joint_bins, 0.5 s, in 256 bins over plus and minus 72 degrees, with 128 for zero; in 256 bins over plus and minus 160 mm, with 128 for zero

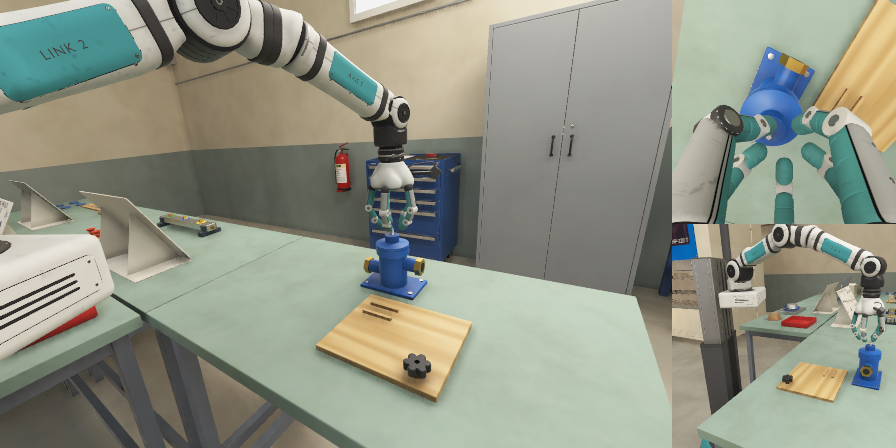R joints 36 60 55 0 65 -164, 635 -415 182, 0 0 -100, -62 79 0, 36, tips 0 -25 146, 25 -8 146, 15 21 147, -15 22 147, -24 -8 146. Torso joints 825. Base. Camera -103 -452 418, 93 23 -30, 21 -97 -8

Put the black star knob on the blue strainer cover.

142 105 173 128 106 154 105 128 119 128 136 125 128 133 135 128 123 135 128 120 125 128 128 128 128 128
